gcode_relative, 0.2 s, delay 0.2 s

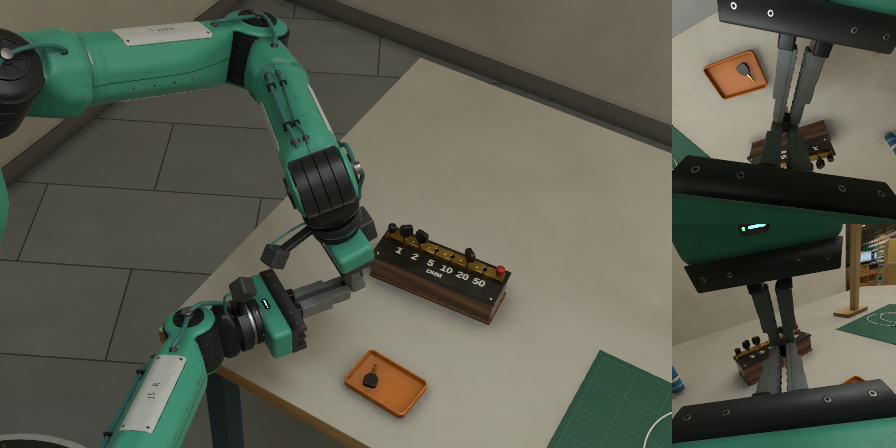R 511 329 927, 66 75 0, 75 -66 1, 7. L 526 346 940, 16 19 -97, -75 67 1, 7. Camera 816 -473 1942, -25 65 -72, 92 38 2

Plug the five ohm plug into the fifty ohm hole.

T1 G91 G1 X0.0 Y0.0 Z0.0 A0.0 B0.0 C0.0 S29.7
T2 G91 G1 X0.0 Y0.0 Z0.0 A0.0 B0.0 C0.0 S0.0
